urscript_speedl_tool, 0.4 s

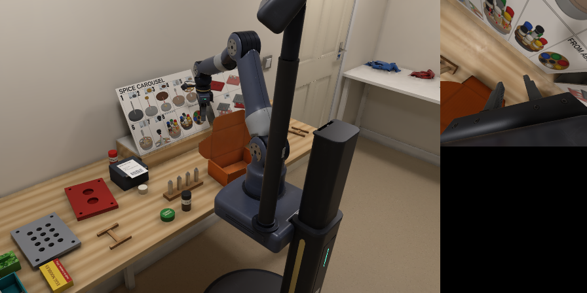R -48 713 1492, 1 100 0, -17 0 99, 44. Base. Camera 902, 2 50 86, 100 -5 0

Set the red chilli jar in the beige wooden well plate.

speedl(in_tool([0.222, -0.105, -0.011, -0.01, 0.00, -0.37]), a=5)
rq_move(154)
set_base([0.000, 0.000, 0.000])
